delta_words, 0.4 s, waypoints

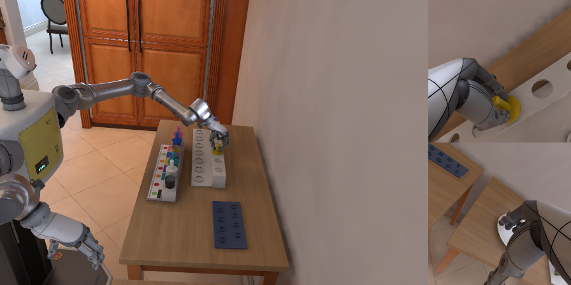R -291 682 515, 0 100 0, 100 0 -6, 104, tips 9 -10 133, 25 112 135, 7 113 135, -11 113 131. L 98 812 1291, 0 100 0, -100 0 -4, 14, tips 16 -33 134, 25 -64 135, 7 -62 135, -11 -43 71. Base. Camera 908, 5 52 85, 100 -10 0

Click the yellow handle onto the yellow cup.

R right 0 L up 9 near 1 close 14t501498500i500507500m500504500r500500499 B500500500
